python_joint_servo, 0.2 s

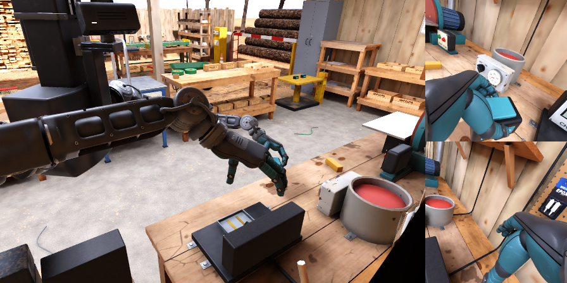R joints -39 120 52 108 77 -57 69, 601 -292 377, 23 14 -96, 95 -25 19, 96, tips 15 -12 123, 21 106 124, 4 106 125, -13 107 122. L joints 52 38 -46 70 84 -43 29, 719 191 140, 5 -75 -66, -100 -6 0, 54, tips 15 -11 124, 21 -79 125, 4 -80 125, -13 -80 121. Torso joints 378. Base. Camera 558 -784 715, -10 89 -44, 99 11 1
right.servo_j([-0.673, 2.102, 0.908, 1.892, 1.347, -1.004, 1.210])
right.gripper.move(0.096)
right.move_thumb(0.015, -0.012, 0.123)
right.move_index(0.021, 0.106, 0.124)
right.move_middle(0.004, 0.106, 0.125)
right.move_ring(-0.013, 0.107, 0.122)
left.servo_j([0.909, 0.666, -0.807, 1.228, 1.474, -0.749, 0.504])
left.gripper.move(0.054)
left.move_thumb(0.015, -0.011, 0.124)
left.move_index(0.021, -0.079, 0.125)
left.move_middle(0.004, -0.080, 0.125)
left.move_ring(-0.013, -0.080, 0.121)
torso.move(0.378)
base.move(0.000, 0.000, 0.000)

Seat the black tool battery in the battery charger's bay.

right.servo_j([-0.673, 2.103, 0.908, 1.891, 1.347, -1.002, 1.210])
left.servo_j([0.901, 0.626, -0.794, 1.240, 1.564, -0.835, 0.358])
left.gripper.move(0.039)
left.move_thumb(0.018, -0.056, 0.111)
left.move_index(0.020, -0.053, 0.119)
left.move_middle(0.004, -0.066, 0.122)
left.move_ring(-0.012, -0.074, 0.120)
